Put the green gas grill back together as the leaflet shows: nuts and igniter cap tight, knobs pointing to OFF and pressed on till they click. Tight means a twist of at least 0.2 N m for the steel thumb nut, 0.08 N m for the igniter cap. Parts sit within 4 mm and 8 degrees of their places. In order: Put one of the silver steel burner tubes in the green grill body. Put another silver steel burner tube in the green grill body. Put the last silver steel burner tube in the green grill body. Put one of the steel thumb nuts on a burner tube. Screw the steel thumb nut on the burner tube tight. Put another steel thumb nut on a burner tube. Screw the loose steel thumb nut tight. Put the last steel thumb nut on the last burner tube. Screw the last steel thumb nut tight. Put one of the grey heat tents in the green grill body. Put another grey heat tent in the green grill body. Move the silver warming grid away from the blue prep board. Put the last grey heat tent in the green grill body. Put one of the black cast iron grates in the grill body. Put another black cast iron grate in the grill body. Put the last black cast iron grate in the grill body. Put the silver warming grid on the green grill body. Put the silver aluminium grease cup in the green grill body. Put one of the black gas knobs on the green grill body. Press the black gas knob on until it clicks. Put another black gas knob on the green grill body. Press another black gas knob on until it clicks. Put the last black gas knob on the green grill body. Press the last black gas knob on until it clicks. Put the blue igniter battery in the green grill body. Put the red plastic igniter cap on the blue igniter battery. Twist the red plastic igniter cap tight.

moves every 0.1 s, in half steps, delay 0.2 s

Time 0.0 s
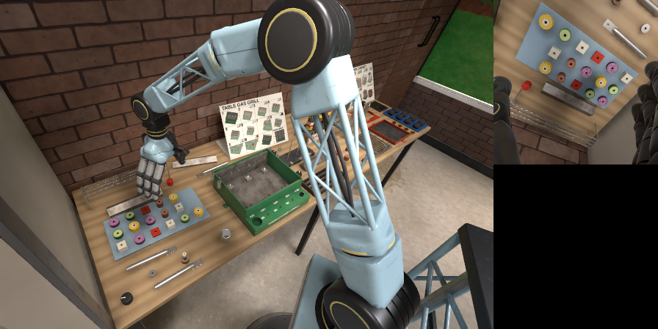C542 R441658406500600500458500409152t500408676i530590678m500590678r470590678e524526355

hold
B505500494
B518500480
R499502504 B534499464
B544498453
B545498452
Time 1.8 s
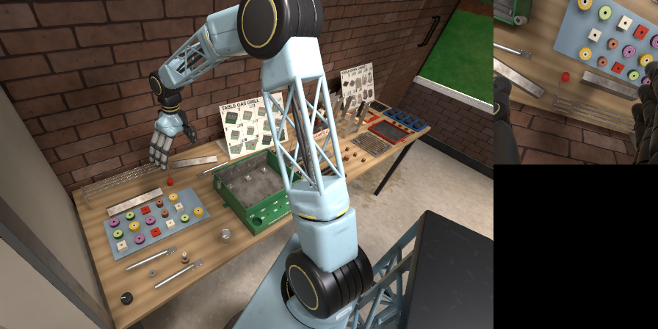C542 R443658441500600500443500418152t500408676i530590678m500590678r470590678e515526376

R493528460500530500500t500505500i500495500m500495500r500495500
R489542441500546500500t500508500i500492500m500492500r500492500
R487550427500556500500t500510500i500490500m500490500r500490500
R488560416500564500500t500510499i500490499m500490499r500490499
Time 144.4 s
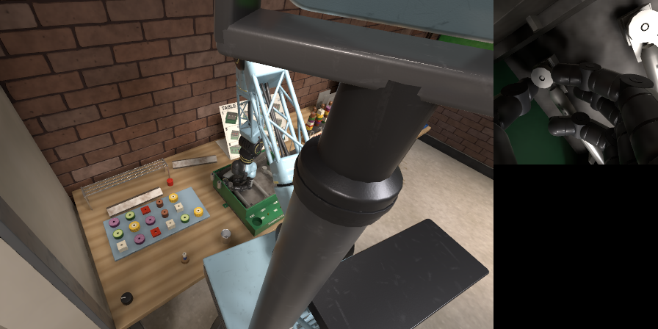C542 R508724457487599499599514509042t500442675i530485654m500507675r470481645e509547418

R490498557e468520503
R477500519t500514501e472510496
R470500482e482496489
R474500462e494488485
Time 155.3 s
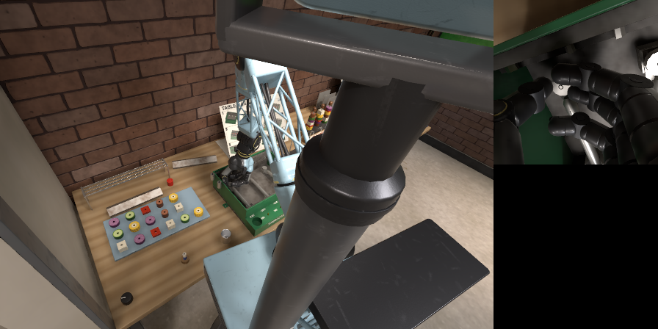C542 R502721461482598496596518522018t500459679i530485654m500501670r470481645e508547418

R490510493500526500500
R490510493498524501500
R489510491498524499500
R487510491498522499500
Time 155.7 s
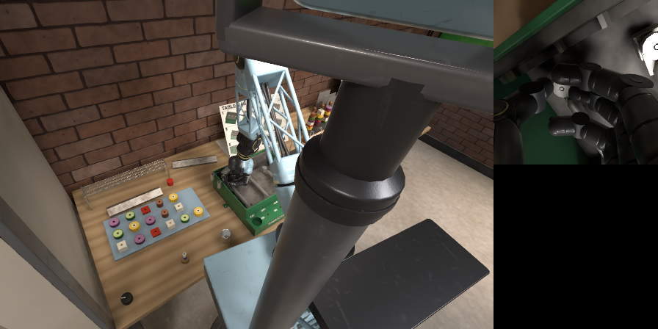C542 R502721461482598500598518504018t500460679i530485654m500501669r470481645e508547417

R487508491500514500500
hold
hold
hold
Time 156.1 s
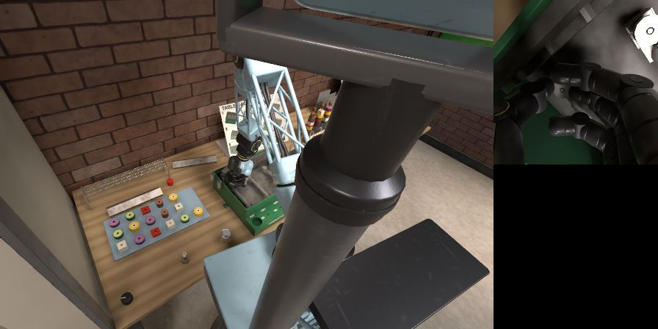C542 R502722460483598502598518490017t500461679i530485654m500502669r470481645e507546416

R500508494e495506504
R510506493e504504505
R510506493
hold
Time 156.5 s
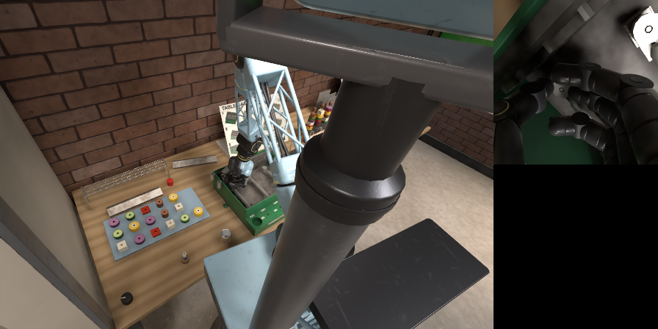C542 R502722460482598502598518490017t500460679i530485654m500500669r470481645e507546416

R505504494t500514498m500488493
R505504494
Rt500489499m500505504
Rt500477499m500507504
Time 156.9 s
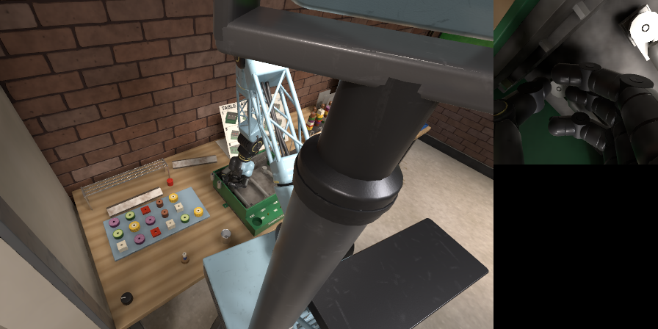C542 R503722460482598502598518489017t500457680i530485654m500497668r470481645e508546417

Rt500476499m500509505
Rt500478497m500505503
Rt500492497m500500501
Rt500503497m500498499
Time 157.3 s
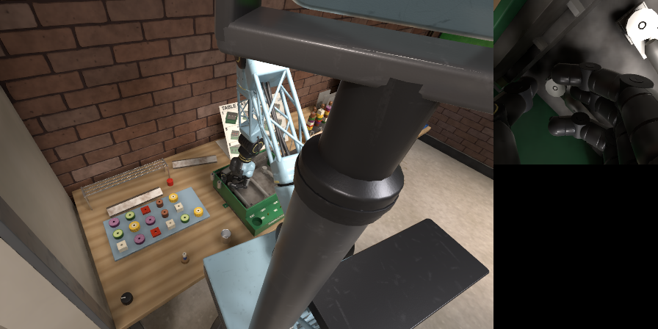C542 R504722459482598502598518489044t500437679i530485654m500504673r470481645e509546417

R498500501t500503497
Rt500506497m500498499
Rt500504499m500497498
Rt500502501m500495498
Rm500494497
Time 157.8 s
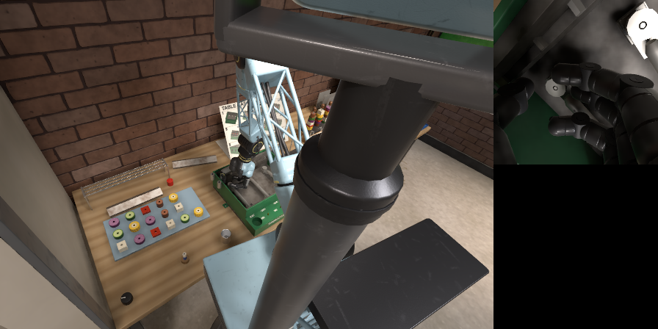C542 R504722459482598502598518490042t500438675i530485654m500503673r470481645e508546417

Rm500493497
Rm500498499
R500500500500496500500t500501500m500502501
R499500504500478500500t500502500m500504502
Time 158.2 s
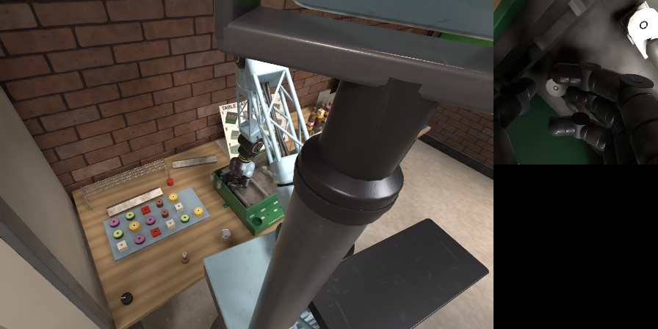C542 R504722459482598502598518490035t500439676i530485654m500498670r470481645e508546417

R499500511498460501500
R500500513498450501500
R499498511500448500500
R499498511500454500500
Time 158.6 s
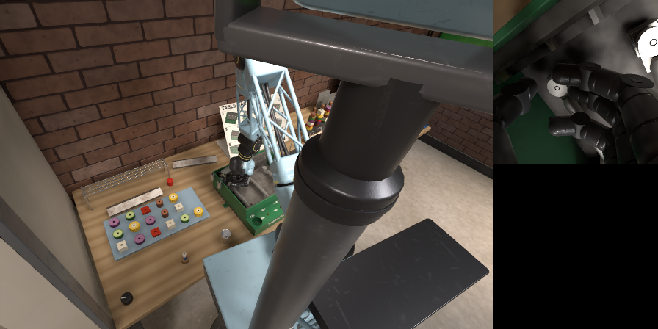C542 R503722460482598498598518510037t500440676i530485654m500501672r470481645e508547418

R501498510500464500500
R500500506500478500500
hold
hold
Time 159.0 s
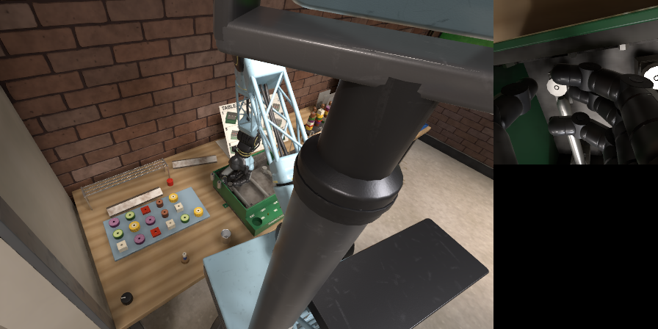C542 R503722462484598493590518539037t500441676i530485654m500501672r470481645e508549419

Rt500513500m500493495
Rt500519500m500489493
Rt500520500
Rt500518499m500490493
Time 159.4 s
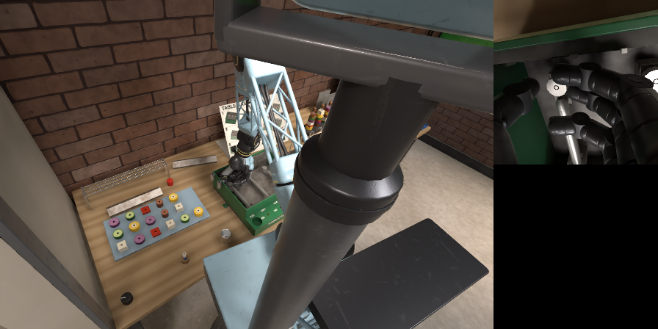C542 R503722462484598492590518541028t500446676i530485654m500498669r470481645e508549419

Rt500519498m500489492
Rt500519498
hold
hold
Rm500487491
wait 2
R499504496500510500500
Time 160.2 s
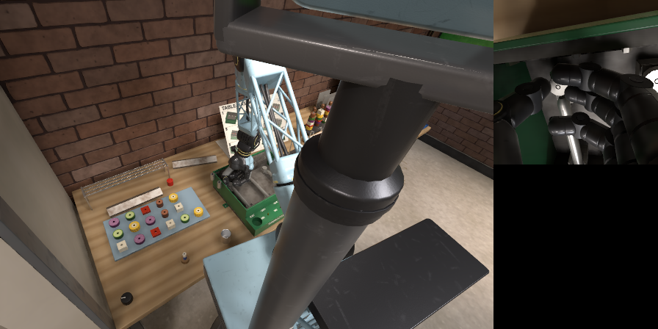C542 R503722462484598492589518541017t500457677i530485654m500497668r470481645e508549419

R494506493500520500500
R491506492499524498500
R489506491499524498500
R489506491500526500500
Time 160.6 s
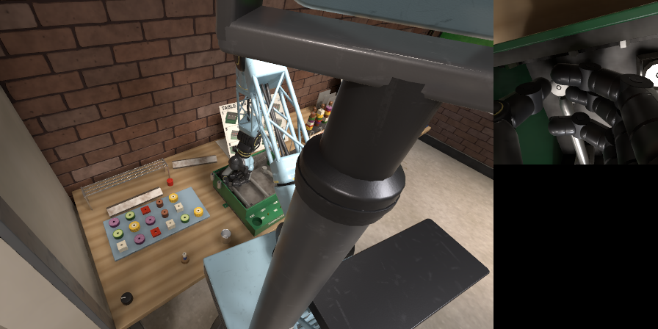C542 R503722462482598494593519533017t500458677i530485654m500498668r470481645e508549419

R490508493500526500500t500514497m500483490
R490508493499526498500
R490508493499526498500t500513498
R490510493500526500500
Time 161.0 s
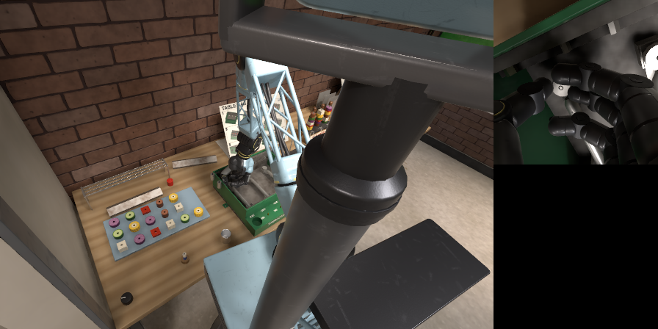C542 R502722461482598497597518516018t500460677i530485654m500501669r470481645e508547418

R490510493500524500500
R487510491498524501500
R487510491498522501500
R487510491498514499500
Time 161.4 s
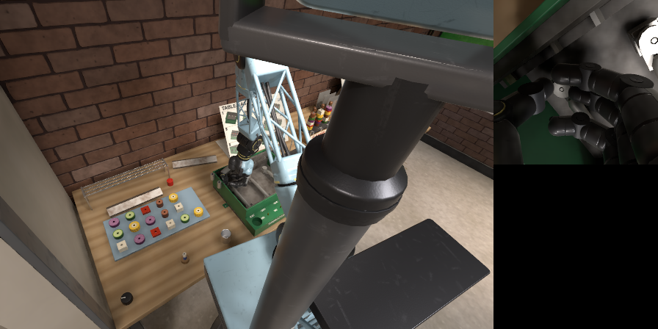C542 R502721460482598501598518498017t500461677i530485654m500501669r470481645e508546417

hold
hold
R500508492
R510508491
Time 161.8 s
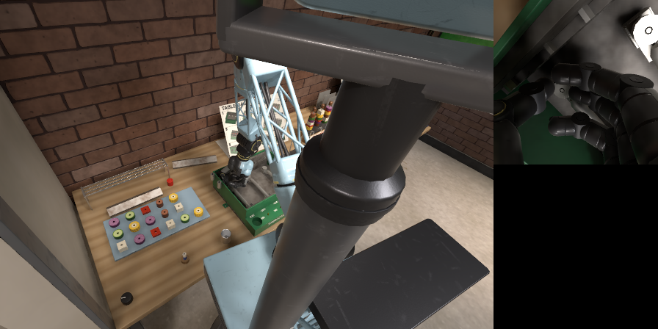C542 R502721460483598502598518489017t500462677i530485654m500502669r470481645e507546416

R510508491500500500500
Rm500484491
Rt500515497m500486491
R503506495m500487492
